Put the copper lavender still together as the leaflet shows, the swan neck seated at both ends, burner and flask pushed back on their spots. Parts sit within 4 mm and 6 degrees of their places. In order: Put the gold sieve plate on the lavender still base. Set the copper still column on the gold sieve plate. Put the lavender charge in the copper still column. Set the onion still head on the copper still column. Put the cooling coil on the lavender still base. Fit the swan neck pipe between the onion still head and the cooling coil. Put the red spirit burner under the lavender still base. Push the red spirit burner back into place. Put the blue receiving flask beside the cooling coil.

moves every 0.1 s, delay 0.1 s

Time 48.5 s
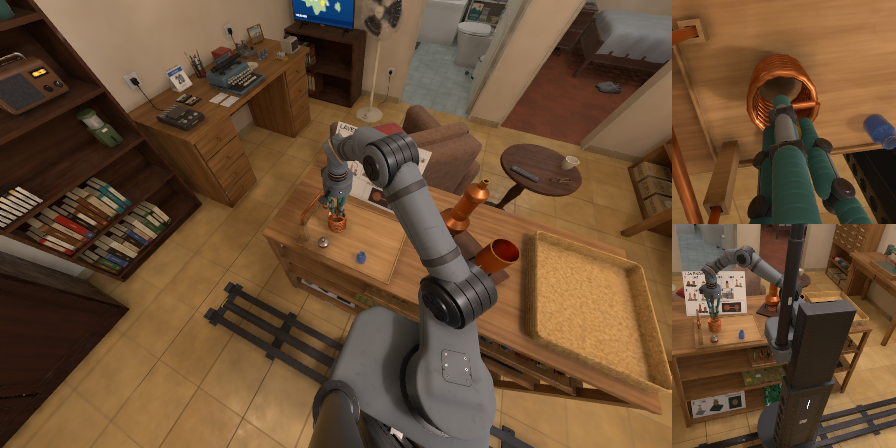C559 R502683379500600500598500519022e527581335

R528456487500503500500
R539458483500505500500
R547463479500506500500
R550469477499507500500
R552472477499508499500
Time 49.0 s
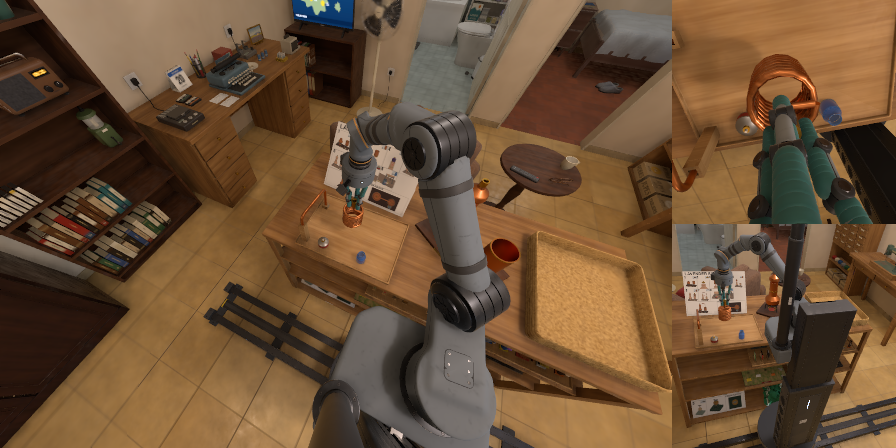C559 R522661370499600502600501510022e545560321

R554475477498508499500
R555477477499509499500
R556478477499510500500
R556479478499510500500
R557481478499510500500
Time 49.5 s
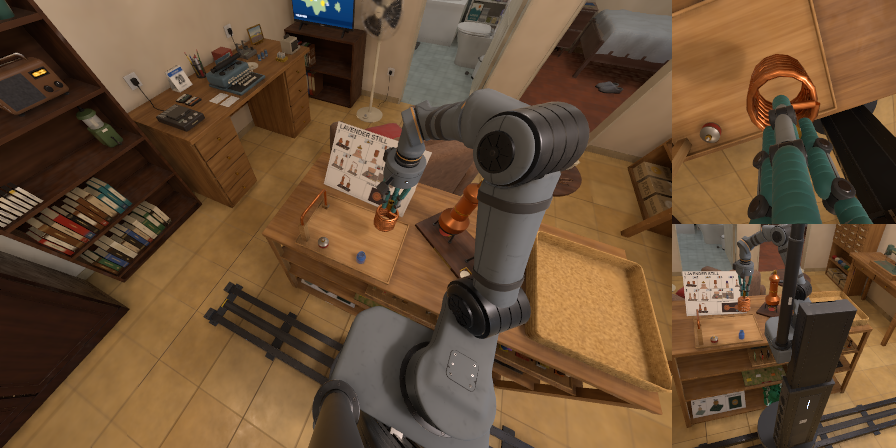C559 R548650359499600501600501495022e561551309

R556483479499510499500
R557483479499511499500
R557484479499511500500
R558485480500510500500
R559486480500510499500
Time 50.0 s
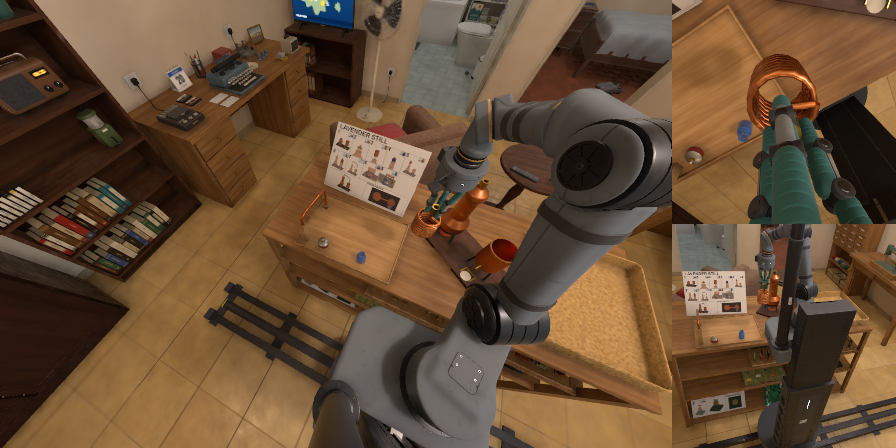C559 R581641347499600501597501474022e579545291

R559487481500509499500
R559488482500509499500
R560489482499508499500
R560490482499507499500
R560492483500507499500
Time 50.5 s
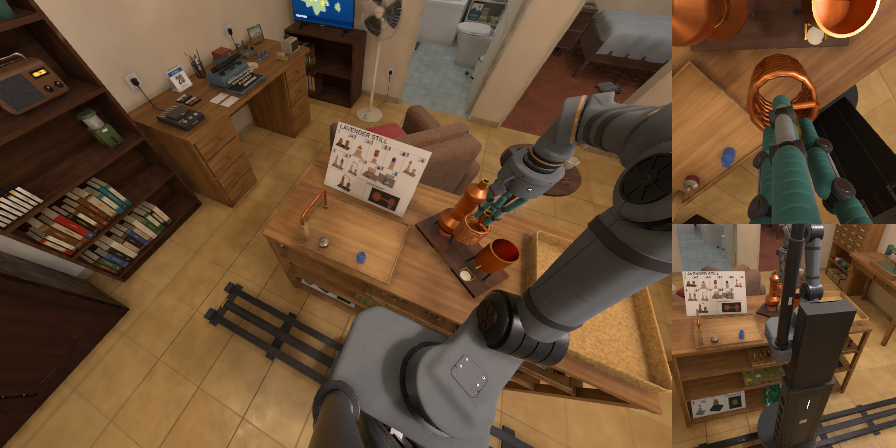C559 R613635337500600500592500460022e592545284

R558495484501506499500
R553499485500504499500
R546503487500503499500
R530506492
R514507496
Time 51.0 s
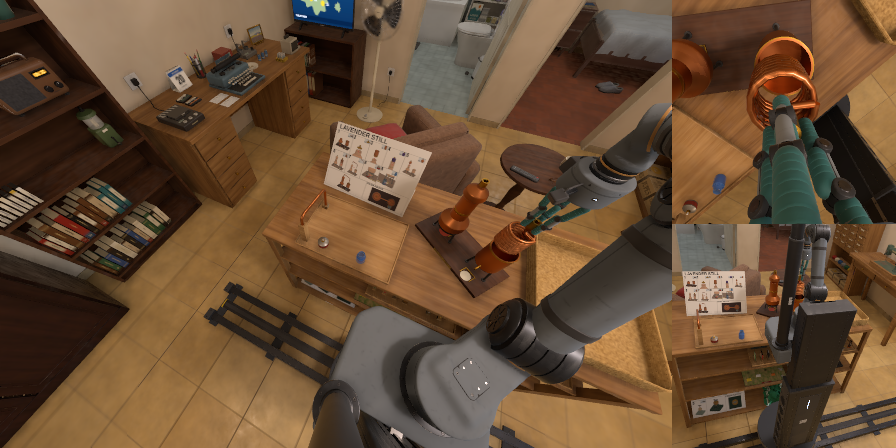C559 R638635329500600501588501453022e604549283

R504504499
R500501500
hold
hold
R499500500
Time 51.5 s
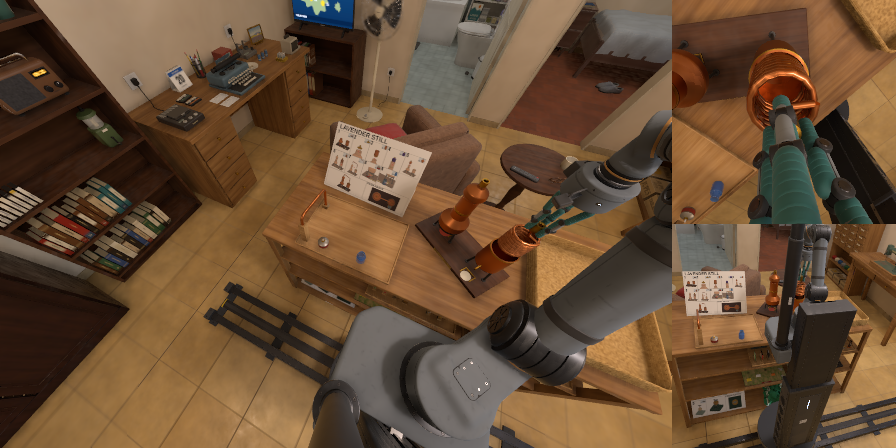C559 R640637329501600501588500453022e605549283

R499502500
R498503499
R498504499
R499504499
R499504499
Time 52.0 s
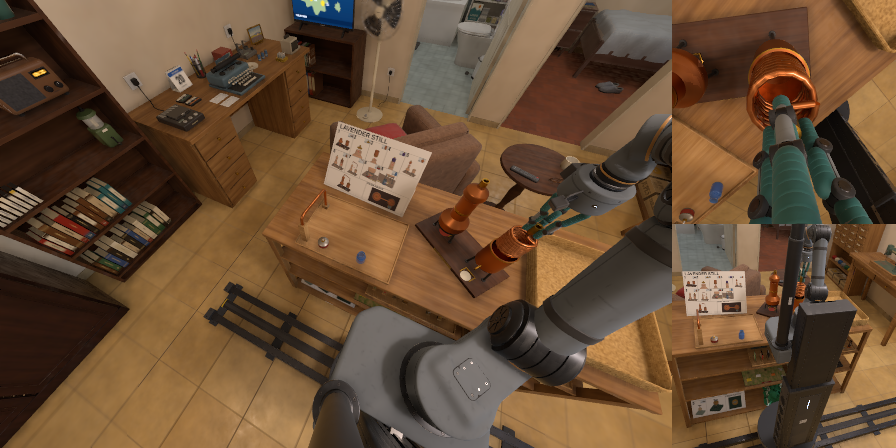C559 R639638329501600501588500453022e604549283

R499504500
R499503500
R499503500
R500504500
R500504500
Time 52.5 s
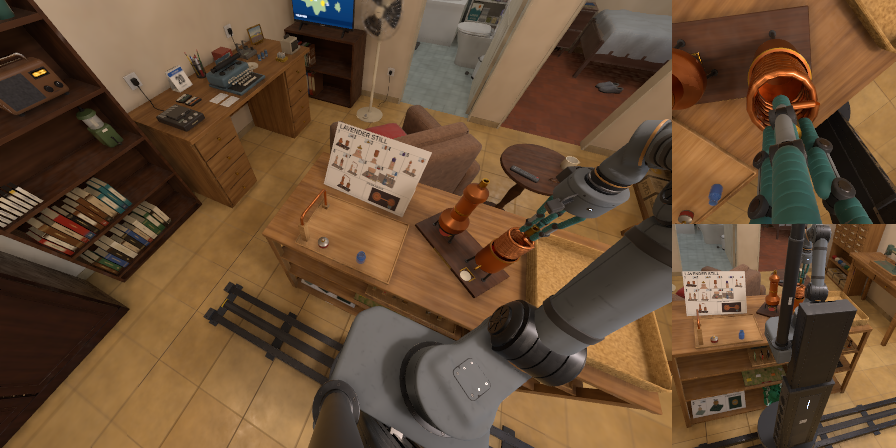C559 R639641329500600501588500453022e605549284

R500504499
R500503499
hold
hold
hold
R499507500e505504500
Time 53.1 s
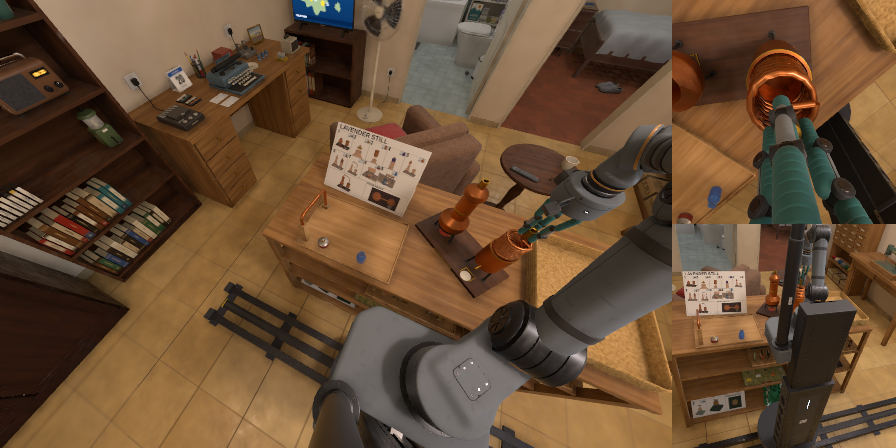C559 R639643329500600501588500453022e605549284

R499517500e507505502
R500524500e507506506
R500526500
R499527500
R499526500
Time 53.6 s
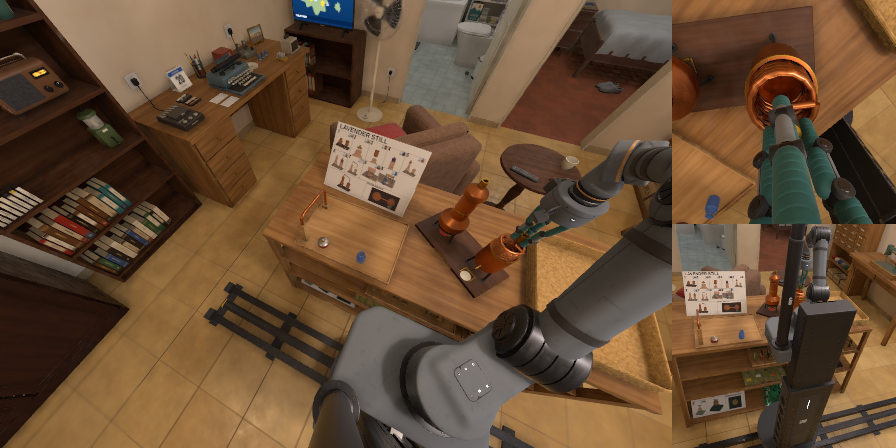C559 R639654329501600501588500453022e609552287

R499521500
R499515500
R499510500
R499507500
R499504500
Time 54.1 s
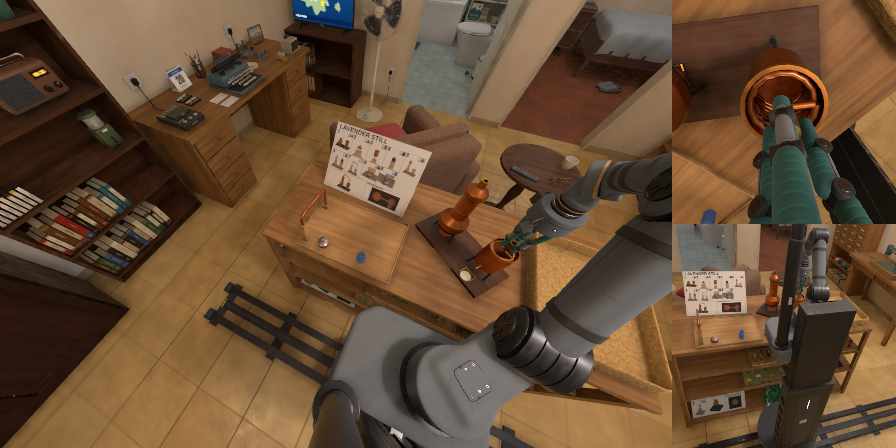C559 R639663329501600501588500453022e611555290

hold
hold
R500499500
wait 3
R500500500500500500510
hold
hold
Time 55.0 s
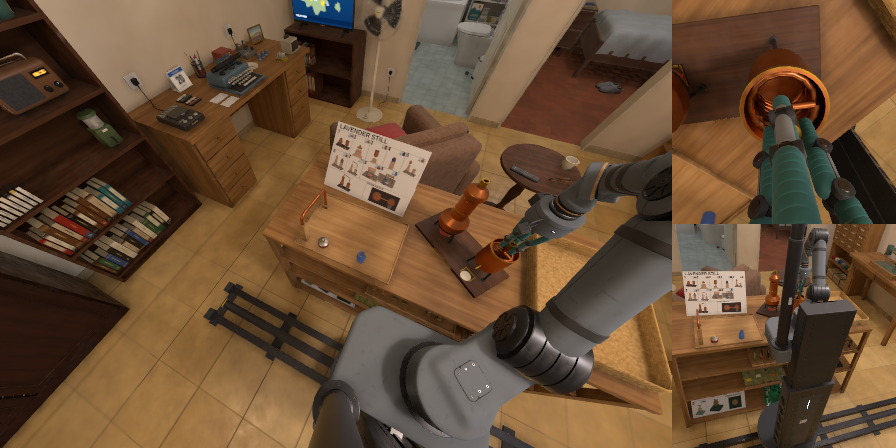C559 R639664329501600501588500453025e611555290

hold
R500496500
R499485500
R498477500
R494478502
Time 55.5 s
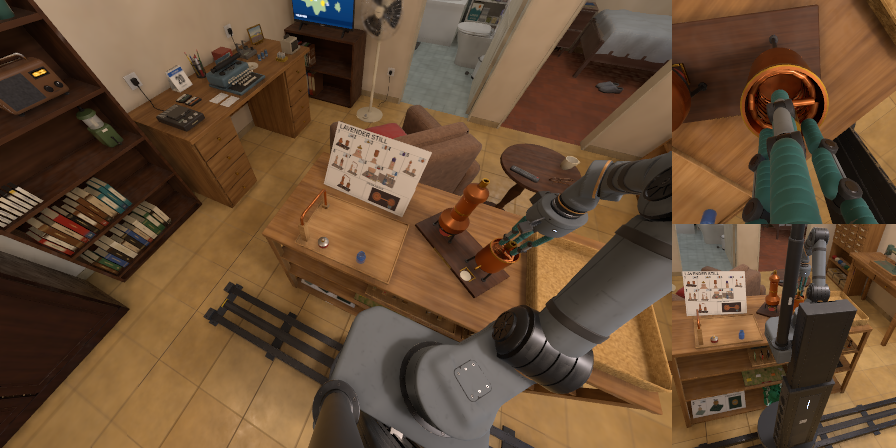C559 R638660329501600501588500453032e609553288

R485484506500501501500
R470491511500502501500
R455495516499504500500
R446497520499506500500
R441499521500507500504
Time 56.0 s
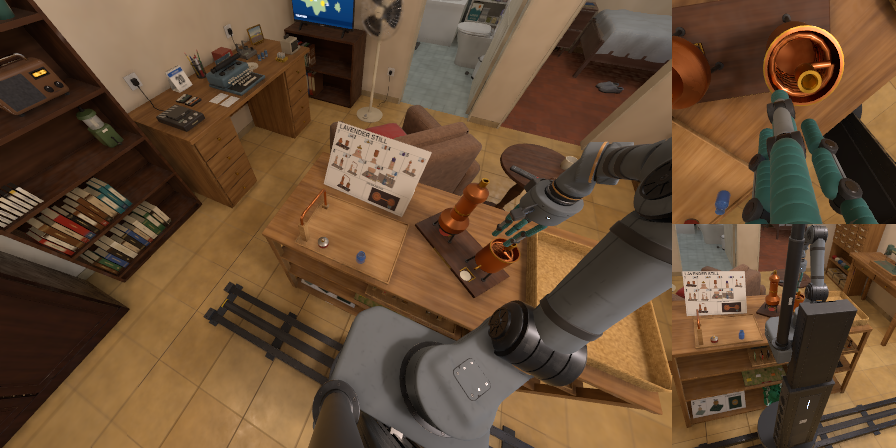C559 R626654333500600501587500450032e602550289

R440500521500509501500
R441500521500510501500
R441501521500511501500
R440502521500512501506
R441503520500513500500
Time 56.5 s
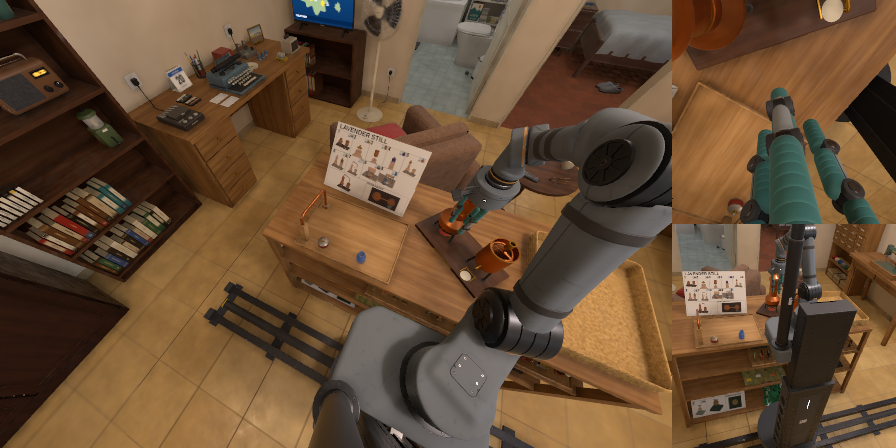C559 R592654346500600501576500434037e583548298

R441503521500513500500
R441503521500513501500
R440504521501514501505
R441505521501514501500
R441504521500514501500
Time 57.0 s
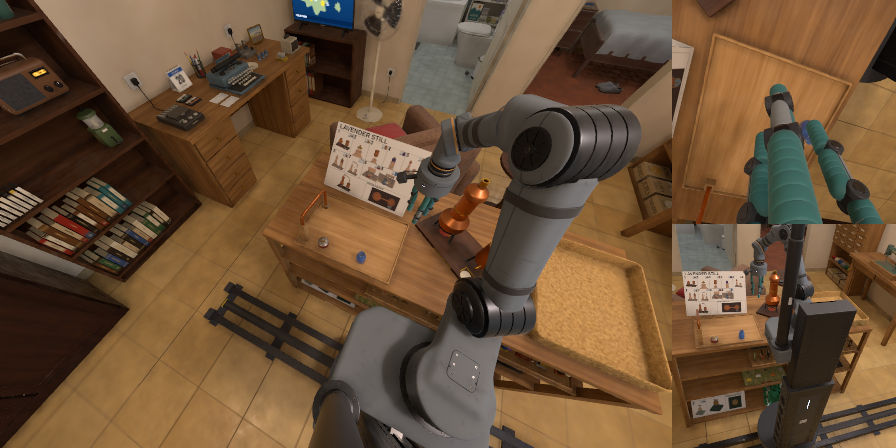C559 R560656357500600500557500418047e565551309

R442504520500514501500
R441505521501514501505
R441505521501514501500
R442505521501513501500
R441506521501512500500e463520519
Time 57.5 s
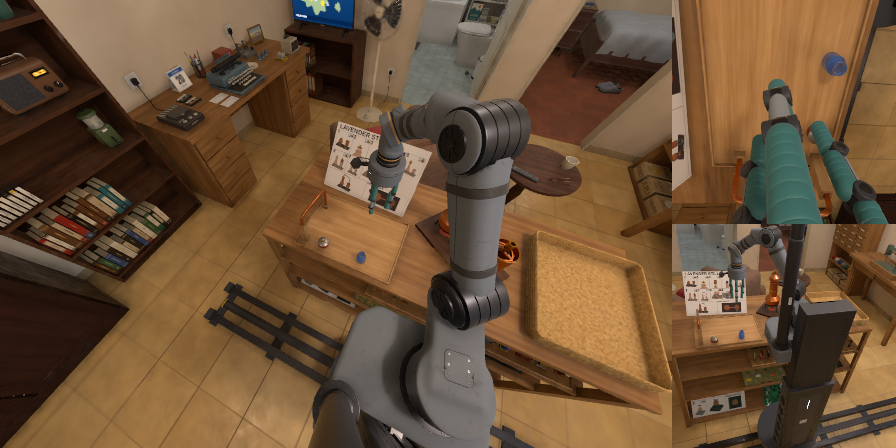C559 R529658369500600500533500406052e544557321

R442507521500511500504
R442507520500510501500
R442508521501509501500
R441509521502508501500
R444510520501507500500
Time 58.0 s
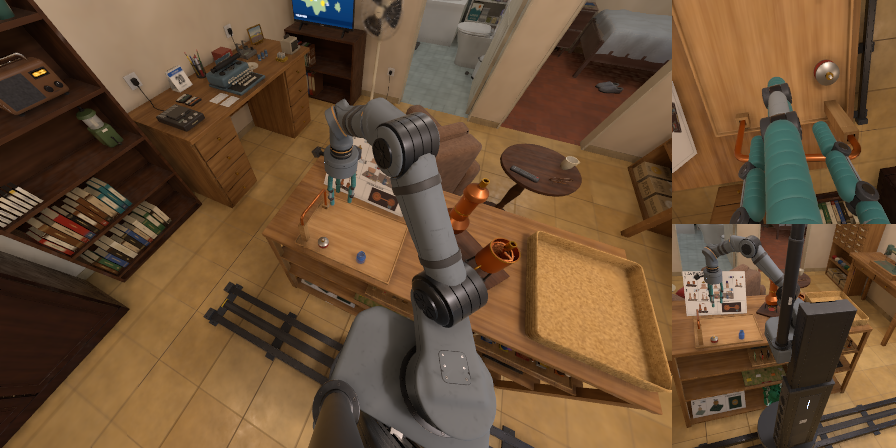C559 R501661379500600499516499401056e527569330

R451511518501505500500
R461512515
R475511510
R488508506501500501500
R497504503
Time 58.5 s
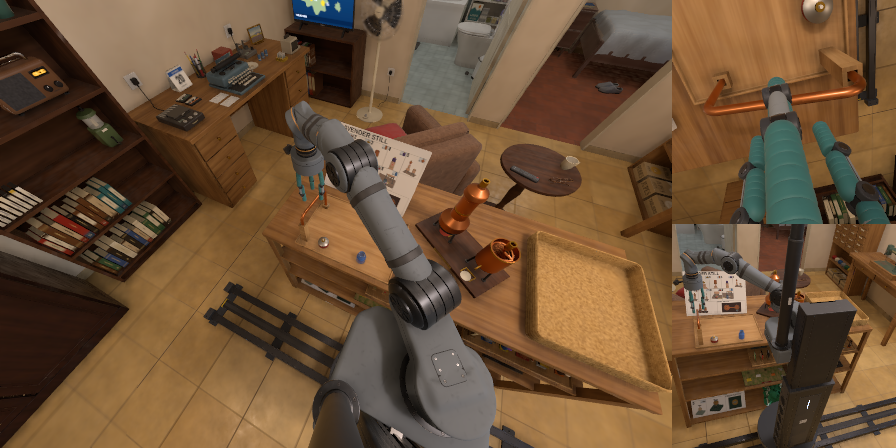C559 R478667386500600499509499400056e508587337

hold
R500500501
hold
hold
R500509498
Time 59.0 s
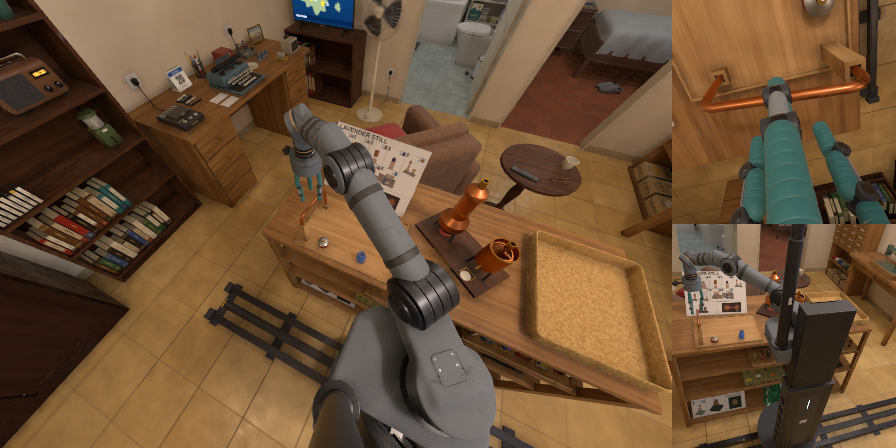C559 R476668387499600500508500400056e507588337

R501517497501500499500
R501522497
R500522499
R500517500
R500510501500500500460
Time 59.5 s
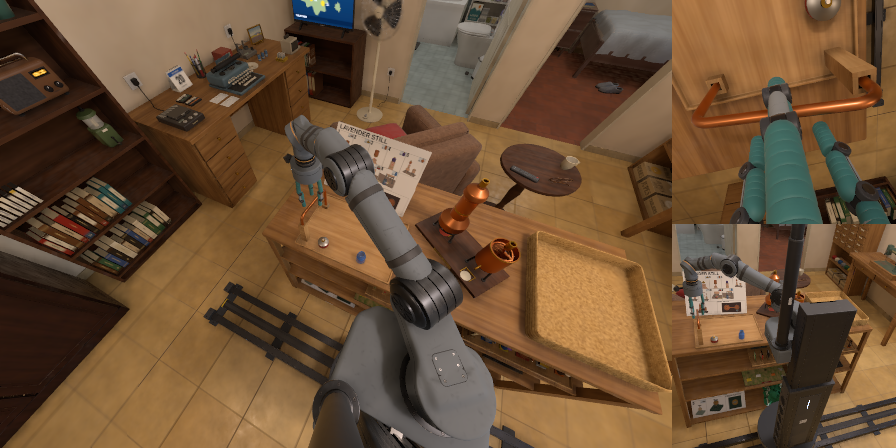C559 R477678386501600500508500400056e507591338

R500505501500500500460
R500503500500500501460
R500501500500500501461
R500500500500500500500
hold
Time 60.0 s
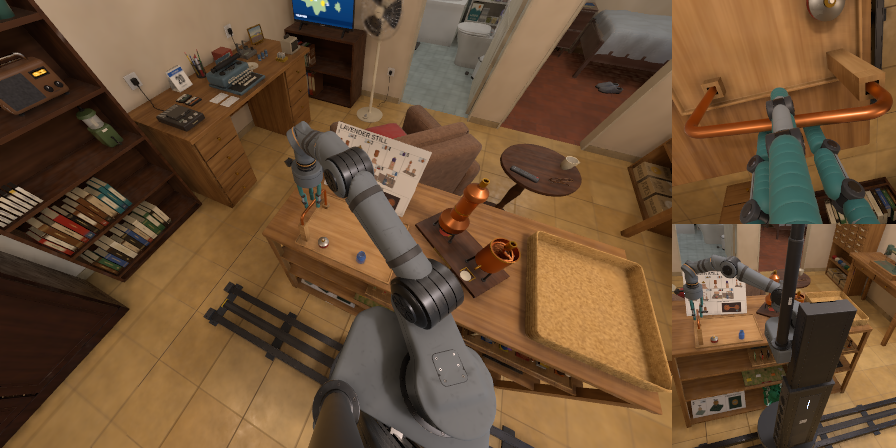C559 R477680386500600500508500400027e507592338

R500500500
hold
hold
R500488500
R501476500
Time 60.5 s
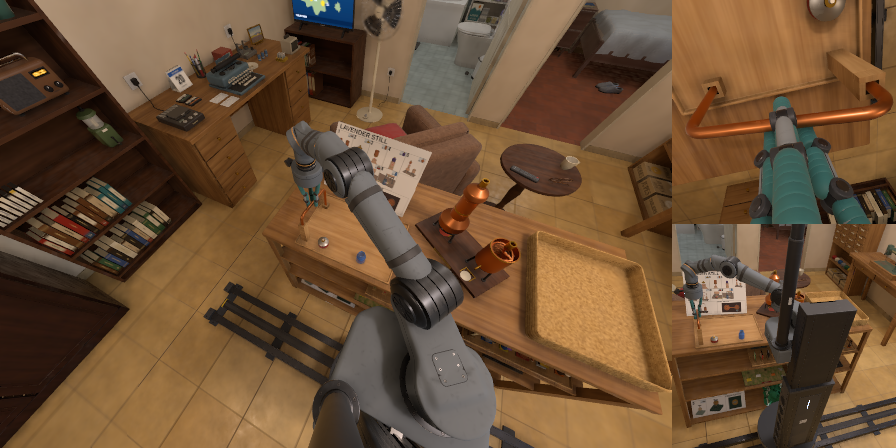C559 R477680386500600500508500400019e507591338

R507466499500501500500
R516464496500503500500
R531463493500508500500
R545464490499513500500
R552467489499517500500
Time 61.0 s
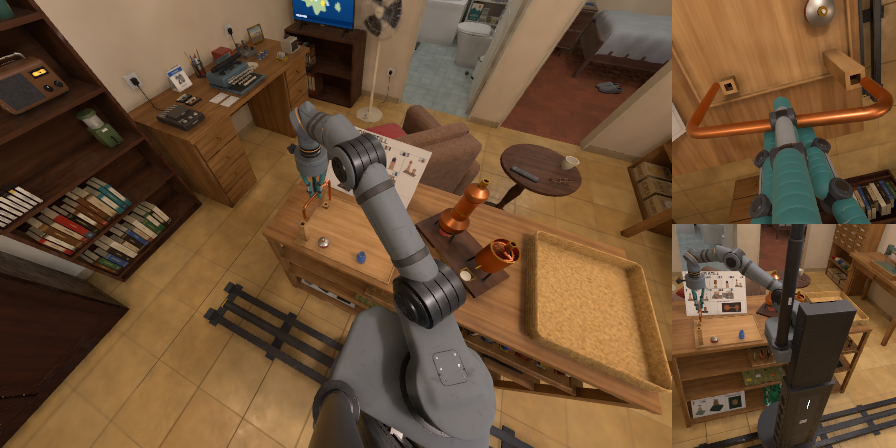C559 R484663385500600501503501400019e514579334

R554471488499520500500
R556474488499524499500
R556476487498526499500
R557477487498528499500
R557478488499529500500
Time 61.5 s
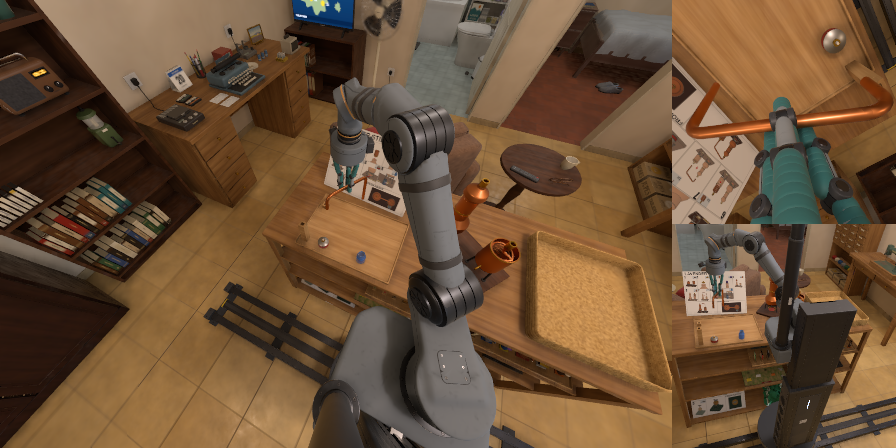C559 R512648379500600501464501407019e534561325

R558479488499531500500
R559480487499532500500
R559481487499532499500
R560481487499533499500
R559482487499533499500
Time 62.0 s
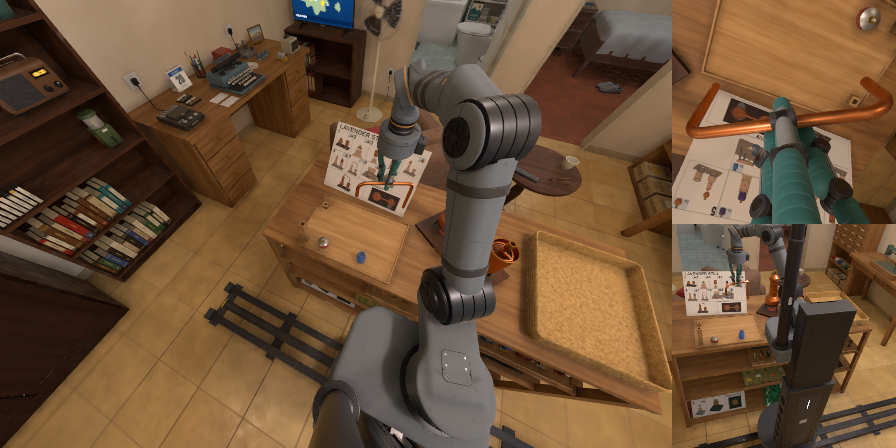C559 R546636371500600501416500446019e556550313

R559484487499533499500e530495486
R560485486499533500500
R560485486500531500500
R560486487500529500500
R559487486499528499500
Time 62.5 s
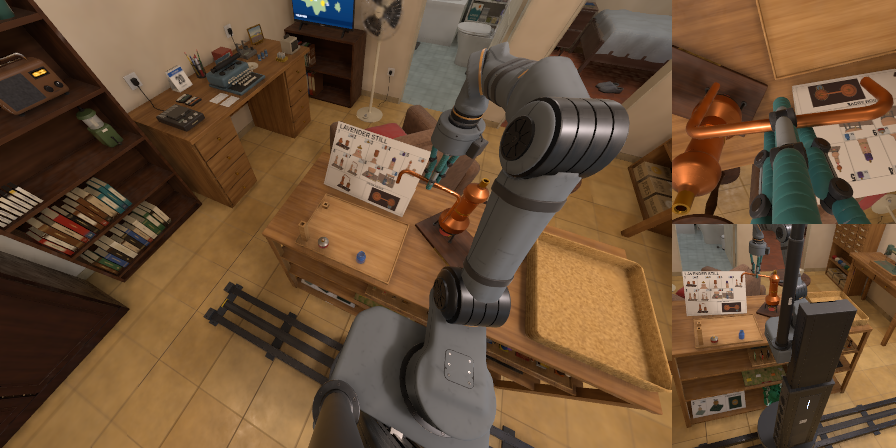C559 R577627364499600501400499502019e571548305

R560489486499526499500
R561490486500523499500
R560491486500520500500
R559491485500518499500
R554494486500513499500
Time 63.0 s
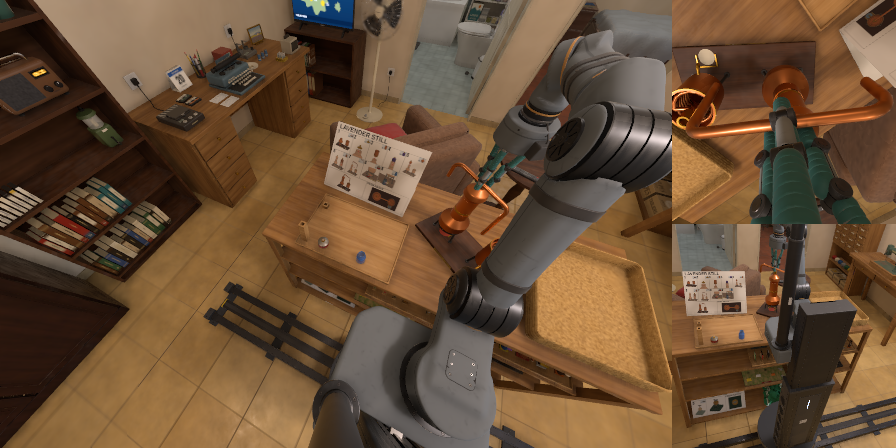C559 R610621356499600500411499545019e586550304

R547497488500509499500
R534500492
R522501495
R510501498500500499500
R502500499
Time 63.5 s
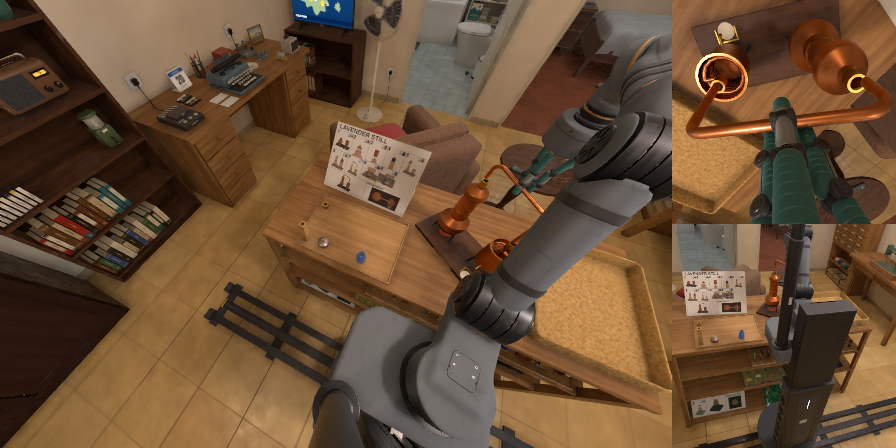C559 R629620351500600500416500555019e595553304

hold
hold
R500501500
R500503501499501500500
R500504501
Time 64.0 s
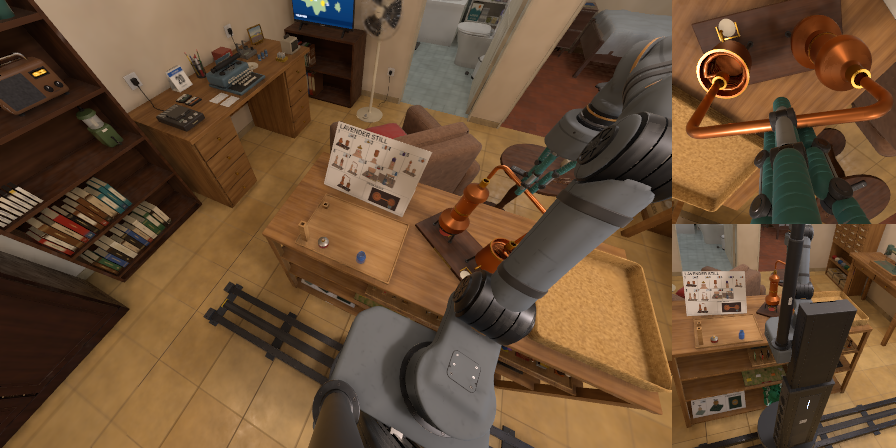C559 R629621351500600500416500555019e595553304

R499505501500501499500
R499505501500501499500
R500505500
R500505500
R500505500
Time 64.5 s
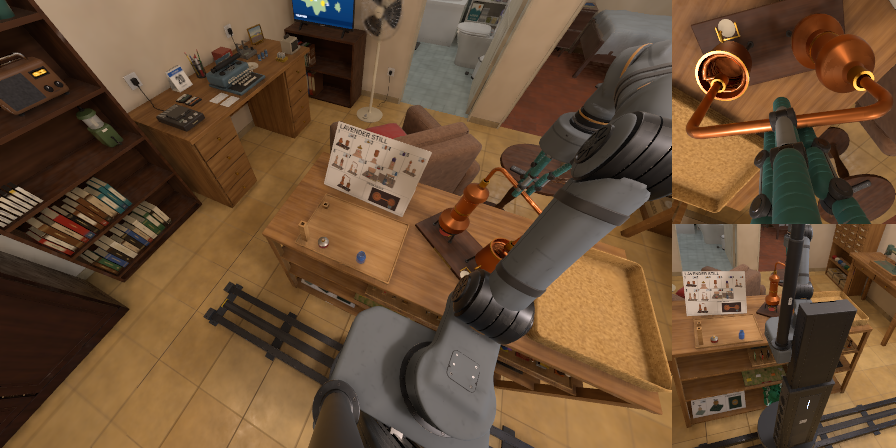C559 R629623352501600499417502556019e595553304

R500505500
R500505500
R500505500
R500506499
R500506499
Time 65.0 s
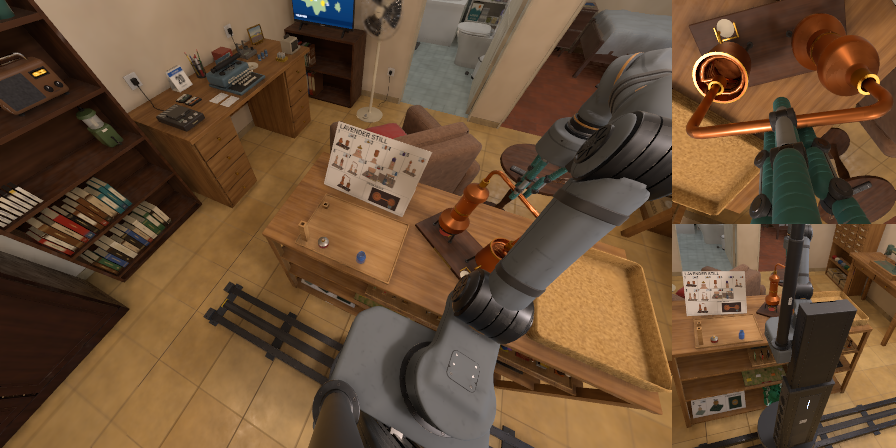C559 R629626352502600499417502556019e594552304

R499505500
R499505500
R500506500
R500505500
R500500500
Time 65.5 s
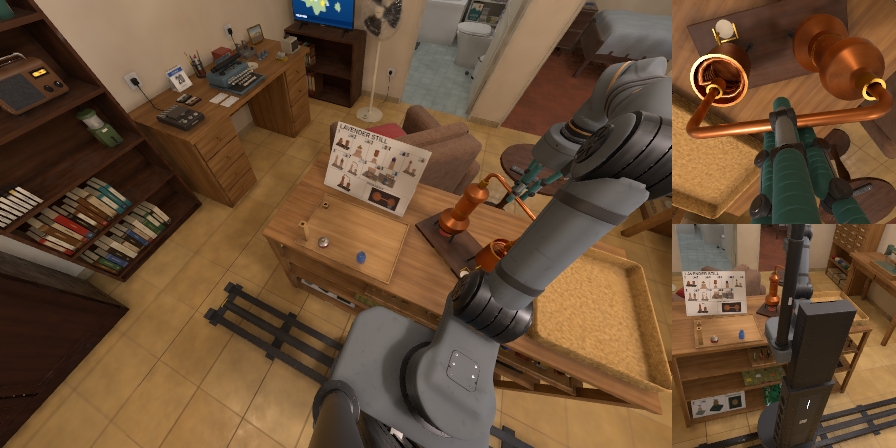C559 R629629352502600499417502556019e594552305

hold
hold
hold
hold
hold
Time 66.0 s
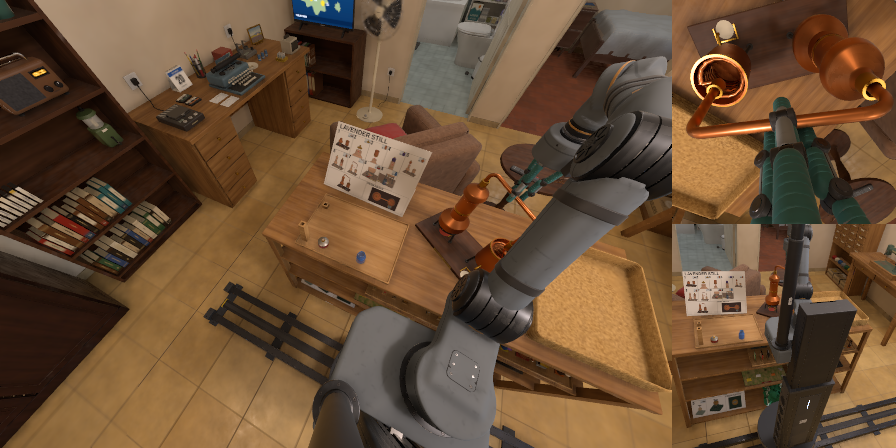C559 R629629352501600499417502556019e594552304

R500500500500500500515
hold
hold
hold
hold
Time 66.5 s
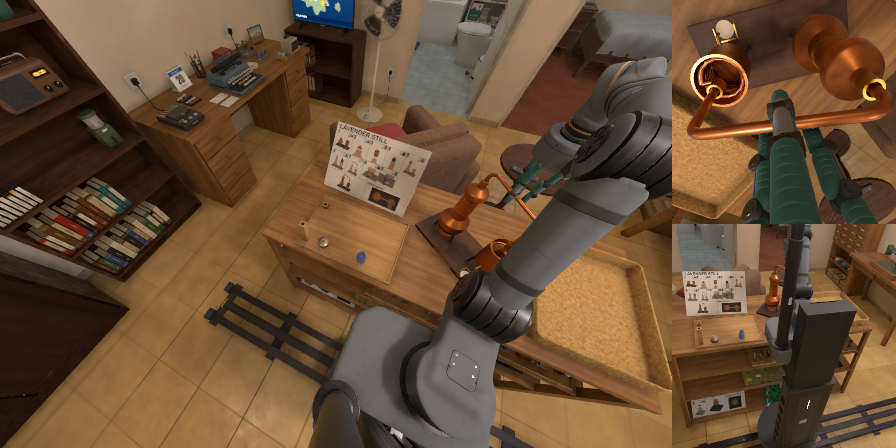C559 R629629352501600499417502556034e594552304

hold
R500496500
R500485500
R499475500
R494470500
R486474500499498500500
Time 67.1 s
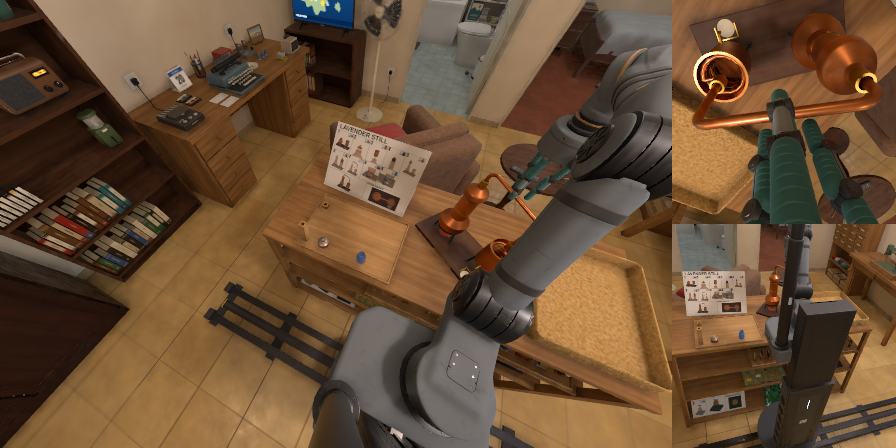C559 R629623352502600499417502556034e594552304

R471487501499495500500
R456502502499491501500
R445514503499486501500
R441522502498483501506
R442526502498480501500
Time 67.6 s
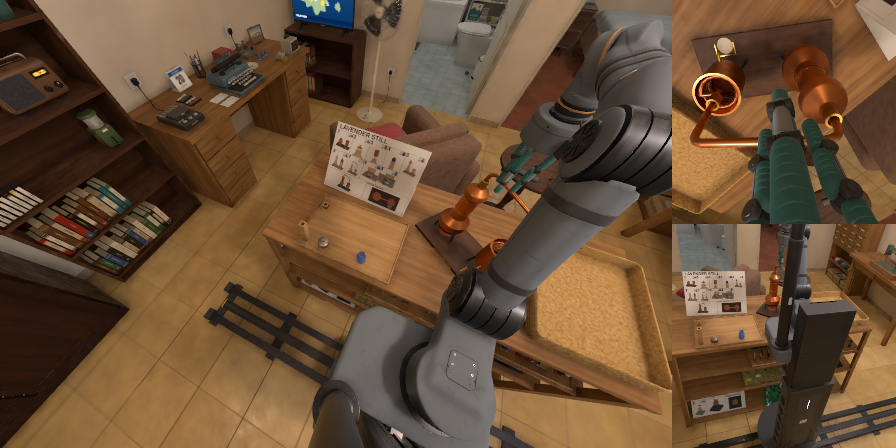C559 R608620353501600499409502542034e580547301

R443529502498477501510
R444531501498475501500
R443532501498474502503
R443532502498472503500
R445533503498471503503
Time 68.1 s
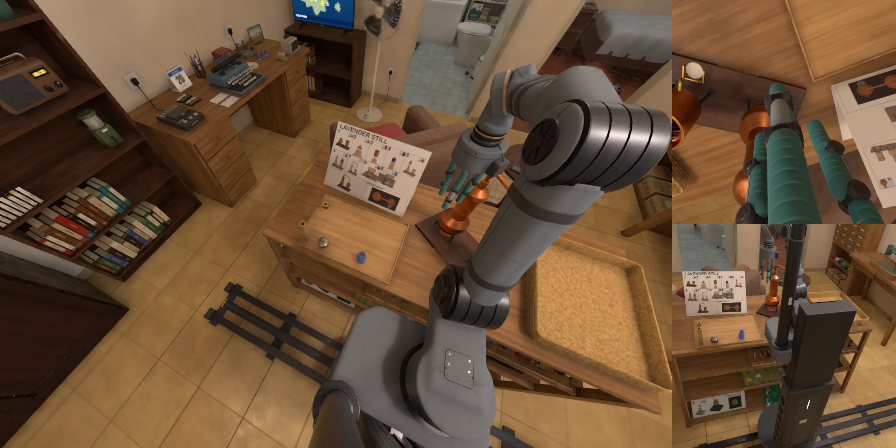C559 R578637354501600495400501498047e566546303

R446534503498470503500
R446534502499470503503
R445535502499469503500e478510521
R446535503499470504504
R448535504499471504500
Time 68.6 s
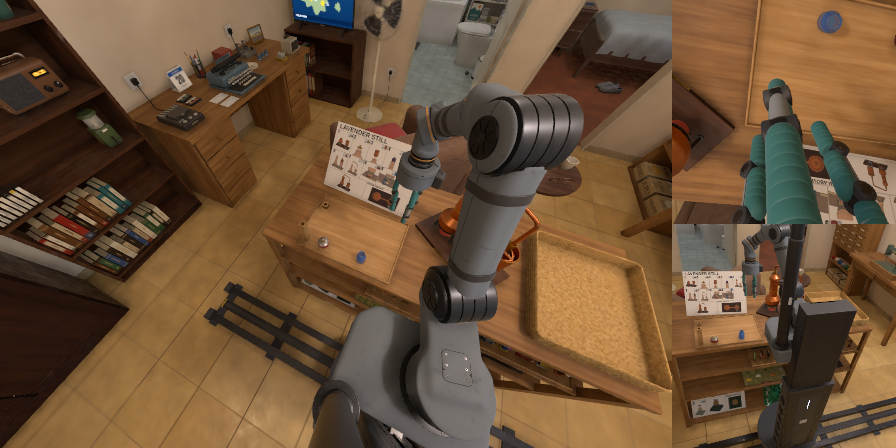C559 R548655355501600491417495445054e554551314

R447536504499471504506
R445536505499472504500
R446536505499474505500
R448536506499477505500
R449537506500479504500
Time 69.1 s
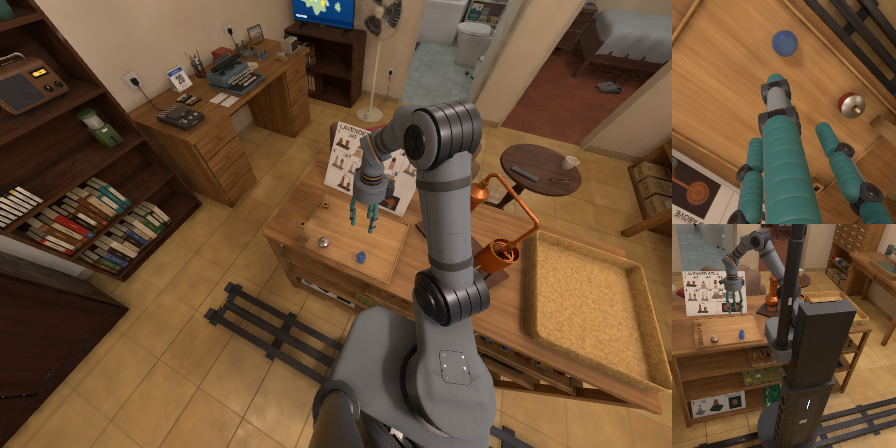C559 R520675357499599487456488411062e534563328

R448537506500481504500
R448536507500484503500
R453534507501488503500
R462529506501493502500
R474522505501497502500
